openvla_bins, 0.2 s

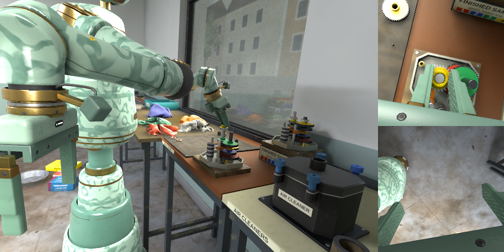R -203 99 298, -6 98 21, 4 22 -98, 110. L 150 -12 880, 40 83 39, 41 22 -88, 22. Base. Camera 338, 6 -98 -21

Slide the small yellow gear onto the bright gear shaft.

128 128 128 128 128 128 255 127 141 131 128 128 128 0 128 128 128
